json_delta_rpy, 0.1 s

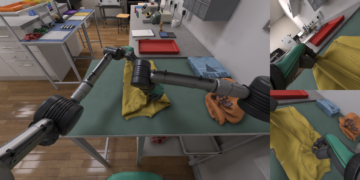R 457 -54 936, 18 24 -95, 48 -87 -13, 0, tips 17 48 121, 21 59 125, 4 55 124, -13 53 122, -28 55 109. L 752 24 931, 37 -16 -92, -84 36 -40, 0, tips 14 -51 120, 20 -60 127, 4 -55 124, -12 -52 122, -28 -54 109. Base. Head 0 42. Camera 125 0 1324, 68 0 -74, 0 -100 0

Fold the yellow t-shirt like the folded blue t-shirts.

{"right": {"grip": 0.20, "thumb": {"thumb_x": -0.9, "thumb_y": -13.1, "thumb_z": 2.0}, "index": {"index_x": 0.3, "index_y": 8.1, "index_z": 1.0}, "middle": {"middle_x": -0.1, "middle_y": 5.2, "middle_z": 0.0}, "ring": {"ring_x": 0.0, "ring_y": 4.7, "ring_z": -0.1}, "little": {"little_x": 0.0, "little_y": 3.8, "little_z": 0.0}}, "left": {"grip": 0.22, "thumb": {"thumb_x": 0.1, "thumb_y": 14.0, "thumb_z": 2.0}, "index": {"index_x": 0.2, "index_y": -9.0, "index_z": 0.9}, "middle": {"middle_x": 0.1, "middle_y": -5.3, "middle_z": 0.0}, "ring": {"ring_x": 0.8, "ring_y": -3.7, "ring_z": 0.0}, "little": {"little_x": 1.8, "little_y": -3.9, "little_z": -1.0}}}
